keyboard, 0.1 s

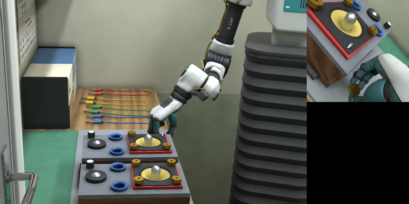R 54 627 1401, -1 100 0, -91 -1 -42, 13, tips 15 31 124, 24 60 126, 5 59 125, -10 41 57, -21 41 52. Base. Camera 697, 1 34 94, 100 -4 0

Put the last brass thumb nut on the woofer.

> r7 q4 x13
